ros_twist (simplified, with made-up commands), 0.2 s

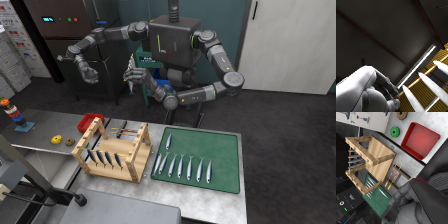R 452 -253 310, -4 100 5, 38 6 -92, 16, tips 16 25 124, 15 69 125, 6 44 74, -10 40 66, -22 39 60. L 502 44 426, 42 -90 8, 19 0 -98, 0, tips 16 -39 124, 22 -53 125, 4 -51 125, -12 -49 121, -28 -49 109. Base. Camera 1026 594 876, -61 -41 -68, -51 86 -7

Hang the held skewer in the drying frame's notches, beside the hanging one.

right_twist: {linear: {x: 0.000, y: 0.000, z: 0.000}, angular: {x: 0.00, y: 0.00, z: 0.00}}
right_gripper: {position: 0.015}
right_thumb: {thumb_x: 0.000, thumb_y: 0.000, thumb_z: 0.000}
right_index: {index_x: 0.000, index_y: 0.000, index_z: 0.000}
right_middle: {middle_x: 0.000, middle_y: 0.000, middle_z: 0.000}
right_ring: {ring_x: 0.000, ring_y: 0.000, ring_z: 0.000}
right_little: {little_x: 0.000, little_y: 0.000, little_z: 0.000}
left_twist: {linear: {x: 0.056, y: 0.023, z: -0.049}, angular: {x: 0.12, y: 0.09, z: 0.70}}
left_gripper: {position: 0.000}
left_thumb: {thumb_x: 0.000, thumb_y: 0.000, thumb_z: 0.000}
left_index: {index_x: 0.000, index_y: 0.000, index_z: 0.000}
left_middle: {middle_x: 0.000, middle_y: 0.000, middle_z: 0.000}
left_ring: {ring_x: 0.000, ring_y: 0.000, ring_z: 0.000}
left_little: {little_x: 0.000, little_y: 0.000, little_z: 0.000}
cmd_vel: {linear: {x: 0.000, y: 0.000}, angular: {z: 0.00}}
